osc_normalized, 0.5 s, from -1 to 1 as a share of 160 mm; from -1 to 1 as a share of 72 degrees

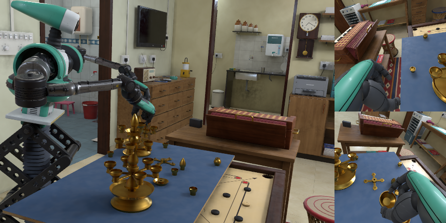R 460 -217 259, -14 34 -93, 92 39 0, 21, tips 16 22 124, 16 70 125, 6 45 62, -10 42 56, -22 42 51. L 460 303 254, 0 -36 -93, -100 1 -1, 28, tips 15 -17 124, 15 -77 125, 6 -43 74, -10 -40 66, -21 -39 59. Base. Camera 458 -1562 581, 8 98 -20, 100 -7 6

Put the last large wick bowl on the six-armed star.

[-0.047, 0.108, -0.019, -0.004, -0.001, 0.016, 0.88, 0.000, 0.000, 0.000, 0.000, 0.000, 0.000, 0.000, 0.000, 0.000, 0.000, 0.000, 0.000, 0.000, 0.000, 0.000, 0.000, 0.000, 0.000, 0.000, 0.000, 0.000, 0.40, 0.000, 0.000, 0.000, 0.000, 0.000, 0.000, 0.000, 0.000, 0.000, 0.000, 0.000, 0.000, 0.000, 0.000, 0.000, 0.000, 0.000, 0.000]
